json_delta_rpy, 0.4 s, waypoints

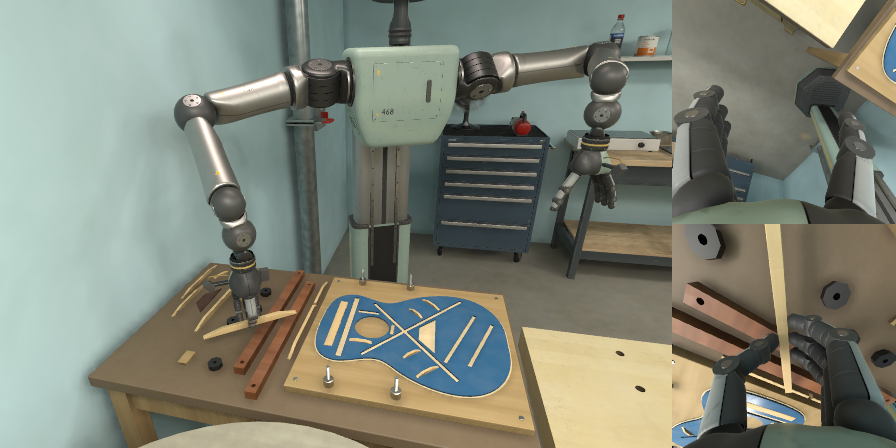R 391 -481 58, 1 -1 -100, -97 -23 -1, 9, tips 0 -14 144, 23 13 146, 0 13 146, -23 13 146. L 371 413 276, -1 1 -100, 0 -100 -1, 126, tips 0 76 145, 23 -74 147, 0 -74 147, -23 -74 147. Base. Camera 1226 -391 670, -90 15 -41, 17 98 -3

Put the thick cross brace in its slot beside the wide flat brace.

{"right": {"position": {"x": 17.3, "y": 123.3, "z": 0.6}, "rotation": {"roll": 0.1, "pitch": 0.2, "yaw": 25.0}, "grip": 0.00, "thumb": {"thumb_x": 0.0, "thumb_y": 2.9, "thumb_z": -1.2}, "index": {"index_x": 0.0, "index_y": -1.1, "index_z": -1.2}, "middle": {"middle_x": 0.0, "middle_y": -2.4, "middle_z": -0.7}, "ring": {"ring_x": 0.0, "ring_y": -1.4, "ring_z": -0.7}}, "left": {"position": {"x": 0.1, "y": 0.5, "z": -0.2}, "rotation": {"roll": -0.1, "pitch": -0.1, "yaw": 0.0}}, "base": {"forward": 0.1, "left": 0.1, "turn_left": 0.0}}
